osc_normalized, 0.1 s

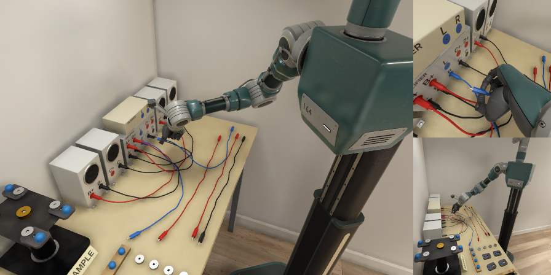R 400 -442 89, 43 -3 -90, -45 -87 -19, 1, tips 17 34 106, 19 57 108, 7 44 64, -10 42 57, -22 42 52. Base. Camera 475 440 776, -22 -77 -60, -97 25 4

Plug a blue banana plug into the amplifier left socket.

[0.066, -0.079, -0.027, 0.003, -0.013, -0.045, 1.00, 0.000, 0.000, 0.000, 0.000, 0.000, 0.000, 0.000, 0.000, 0.000, 0.000, 0.000, 0.000, 0.000, 0.000, 0.000, 0.000, 0.000, 0.000]
